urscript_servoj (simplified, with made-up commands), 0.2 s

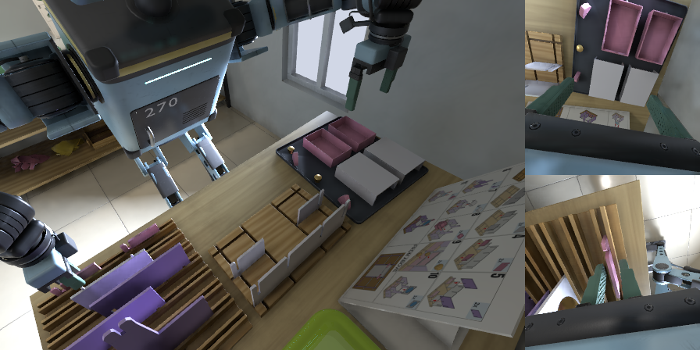R joints 141 96 -121 137 -100 83 132, 320 -403 800, 0 0 -100, -100 0 0, 22. L joints 143 54 -93 104 -75 100 -136, 495 292 999, 0 0 -100, 10 99 0, 110. Torso joints 336. Base. Camera 746 -237 1322, -53 43 -73, 66 75 -4
right: servoj([2.4602, 1.6675, -2.1133, 2.3844, -1.7483, 1.4489, 2.3104])
right: rq_move(205)
left: servoj([2.4878, 0.9512, -1.6214, 1.8084, -1.3058, 1.7527, -2.3666])
left: rq_move(0)
set_torso([0.336])
set_base([0.000, 0.000, 0.0000])

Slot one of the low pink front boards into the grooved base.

right: rq_move(252)
